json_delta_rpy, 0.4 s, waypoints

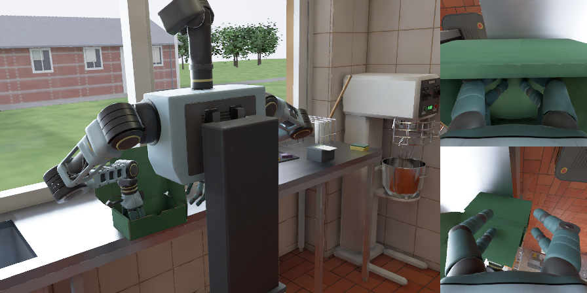R 364 -150 1021, 29 48 -83, -95 7 -29, 63, tips 19 -40 131, 19 40 131, -19 40 131, -19 -39 131. L 428 55 944, 1 -8 -100, 100 -6 1, 8, tips 19 13 128, 19 -12 128, -19 -17 130, -19 18 131. Base. Camera -813 630 1553, 76 -61 -24, -63 -78 -4

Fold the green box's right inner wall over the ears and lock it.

{"right": {"position": {"x": 3.6, "y": 31.5, "z": 1.7}, "rotation": {"roll": -8.2, "pitch": -0.8, "yaw": -4.6}, "grip": 0.57, "index": {"index_x": 0.0, "index_y": 0.9, "index_z": -0.3}, "middle": {"middle_x": 0.0, "middle_y": -0.2, "middle_z": 0.0}, "ring": {"ring_x": 0.0, "ring_y": -0.4, "ring_z": 1.0}}, "left": {"position": {"x": -2.0, "y": 0.9, "z": -9.5}, "rotation": {"roll": -0.6, "pitch": 0.7, "yaw": 0.0}, "grip": 0.19, "thumb": {"thumb_x": -0.2, "thumb_y": 5.8, "thumb_z": 2.8}, "index": {"index_x": 0.0, "index_y": -6.6, "index_z": 3.5}, "middle": {"middle_x": 0.0, "middle_y": -0.6, "middle_z": 0.4}, "ring": {"ring_x": 0.0, "ring_y": -0.2, "ring_z": -0.1}}}
